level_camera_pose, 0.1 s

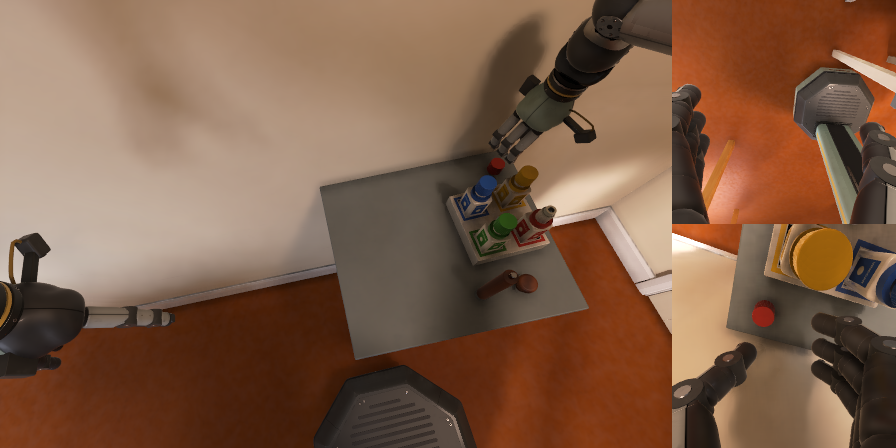R 345 563 431, -5 100 4, -83 -2 -56, 46, tips 0 -33 145, 23 31 147, 0 31 147, -23 31 147. L -333 429 44, 0 100 0, 98 0 22, 126, tips 0 76 145, 23 -74 147, 0 -74 147, -23 -74 147. Base. Camera 707, -5 91 41, 100 6 0
R586641358495600504417498444046t500500500i500500500m500500500r500500500 L417607261500600500598500522126t500500500i500500500m500500500r500500500 B500500500

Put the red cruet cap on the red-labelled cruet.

R589654363495600506417499444048t500499500i500501500r500501500
